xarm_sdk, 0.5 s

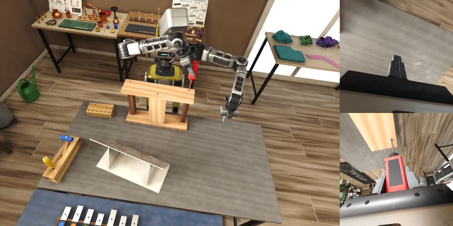R 355 153 1229, 4 51 -86, -100 6 -1, 42. L 450 420 911, 0 0 -100, 0 100 0, 0. Base. Camera 1228 -14 1921, -63 5 -78, -2 100 8
right.set_servo_cartesian([354.8, 153.5, 1229.2, -179.5, 30.7, -93.1])
right.set_gripper_position(323)
left.set_servo_cartesian([449.6, 420.1, 911.2, 179.8, 0.2, 180.0])
left.set_gripper_position(0)
base.move(0.0, 0.0, 0.0)

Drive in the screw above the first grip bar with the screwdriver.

right.set_servo_cartesian([357.0, 155.4, 1226.2, -180.6, 30.2, -93.0])
right.set_gripper_position(246)
left.set_servo_cartesian([450.1, 420.5, 910.7, 179.8, 0.2, 180.0])
base.move(-0.2, 0.0, 0.0)
